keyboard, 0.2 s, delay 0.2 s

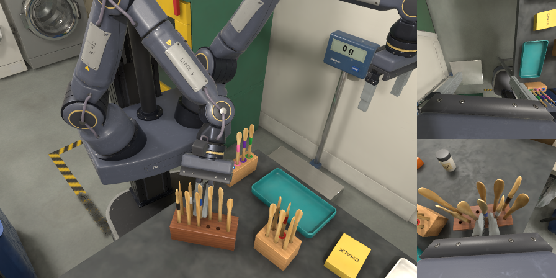R -16 596 436, -15 77 -63, -97 0 23, 8. L 408 433 641, 0 100 0, -85 0 -52, 110. Camera 666, 0 66 75, 100 0 0

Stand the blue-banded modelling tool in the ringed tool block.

R> r6 x8
